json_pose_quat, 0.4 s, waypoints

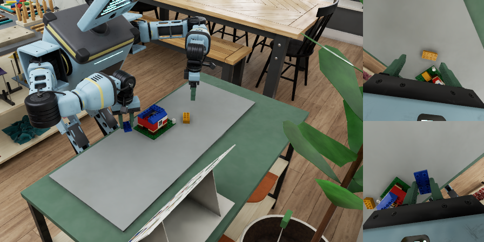R 399 -142 122, -1 0 -100, -57 -82 0, 31. L 490 211 146, 0 1 -100, 58 -81 -1, 87. Base. Camera 1175 -880 938, -45 66 -60, 81 59 4
{"right": {"position": [0.399, -0.142, 0.122], "rotation": [0.001, 0.954, -0.298, -0.003], "gripper": 0.031}, "left": {"position": [0.490, 0.211, 0.146], "rotation": [0.004, -0.952, -0.306, -0.001], "gripper": 0.087}, "base": [0.000, 0.000, 0.000]}

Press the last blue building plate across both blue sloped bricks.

{"right": {"position": [0.402, -0.052, 0.136], "rotation": [-0.001, 0.995, -0.100, -0.004], "gripper": 0.001}, "left": {"position": [0.490, 0.210, 0.147], "rotation": [0.004, -0.952, -0.305, -0.002]}}
